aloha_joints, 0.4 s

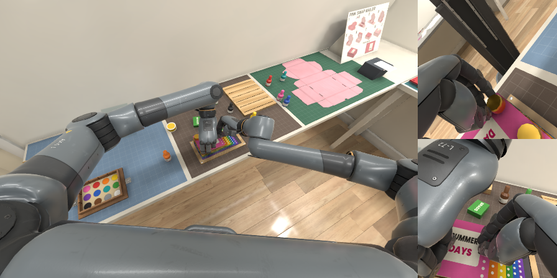R joints 41 55 -73 114 25 -32 77, 522 -11 84, -7 43 -90, 94 34 9, 0, tips 16 41 123, 24 52 124, 6 49 123, -13 41 61. L joints 56 31 -61 86 101 -103 -107, 455 41 82, -3 -1 -100, 99 15 -4, 2, tips 9 -40 120, 25 -65 125, 6 -52 121, -14 -43 57. Torso joints 698. Base. Head 4 56. Camera 120 2 641, 56 4 -83, 7 -100 0
[0.983, 0.536, -1.058, 1.506, 1.759, -1.791, -1.862, 0.02, 0.009, -0.040, 0.120, 0.025, -0.065, 0.125, 0.006, -0.052, 0.121, -0.014, -0.043, 0.057, 0.723, 0.963, -1.280, 1.982, 0.435, -0.560, 1.340, 0.00, 0.016, 0.041, 0.123, 0.024, 0.052, 0.124, 0.006, 0.049, 0.123, -0.013, 0.041, 0.061, 0.698, 0.000, 0.000, 0.000, 0.068, 0.977]

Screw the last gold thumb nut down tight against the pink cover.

[0.968, 0.561, -1.042, 1.523, 1.763, -1.779, -1.816, 0.37, 0.015, -0.019, 0.123, 0.026, -0.073, 0.124, 0.006, -0.071, 0.125, -0.013, -0.040, 0.066, 0.721, 0.962, -1.283, 1.977, 0.437, -0.560, 1.340, 0.00, 0.017, 0.045, 0.122, 0.024, 0.050, 0.124, 0.006, 0.050, 0.123, -0.013, 0.042, 0.061, 0.698, 0.000, 0.000, 0.003, 0.067, 0.976]
